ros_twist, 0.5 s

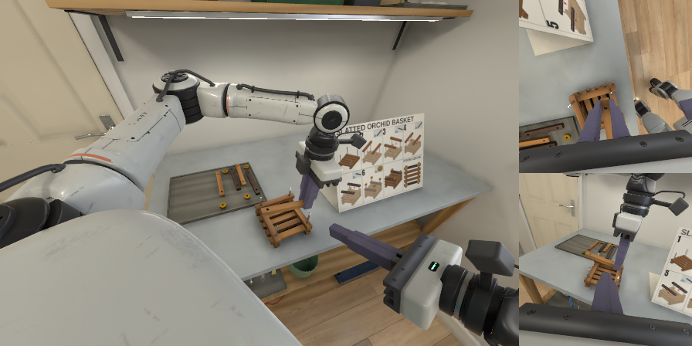R 395 74 181, 19 89 -42, 98 -21 0, 0. L 466 186 131, -1 1 -100, -53 -85 0, 17. Base. Head 43 40. Camera 132 57 517, 56 52 -64, 68 -73 0

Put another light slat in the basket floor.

right_twist: {linear: {x: 0.000, y: 0.000, z: 0.000}, angular: {x: 0.00, y: 0.00, z: 0.00}}
right_gripper: {position: 0.000}
left_twist: {linear: {x: 0.012, y: -0.039, z: -0.031}, angular: {x: 0.00, y: 0.00, z: 0.24}}
left_gripper: {position: 0.000}
cmd_vel: {linear: {x: 0.000, y: 0.000}, angular: {z: 0.000}}
head: {pan: 0.00, tilt: 0.00}
